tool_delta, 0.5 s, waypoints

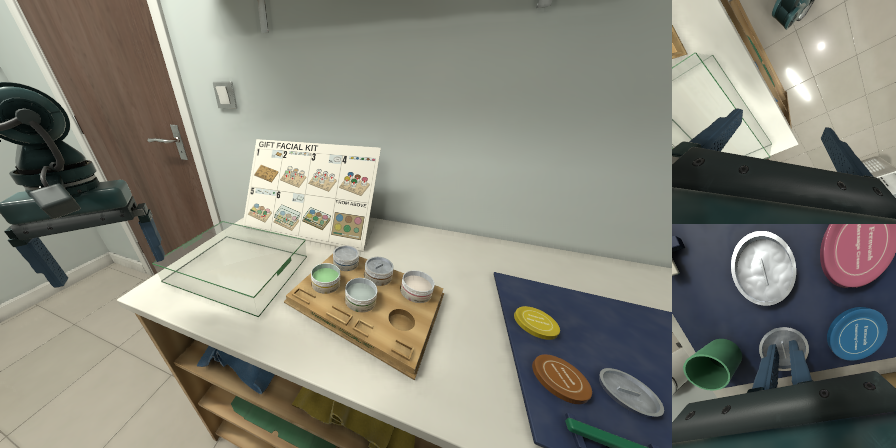R 694 383 73, 0 100 1, 38 -1 92, 16. L -346 231 283, 0 100 0, -87 0 -49, 110. Base. Camera 405, 0 49 87, 100 0 0

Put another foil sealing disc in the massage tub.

R500500500500500500484 L500500500 B500500500
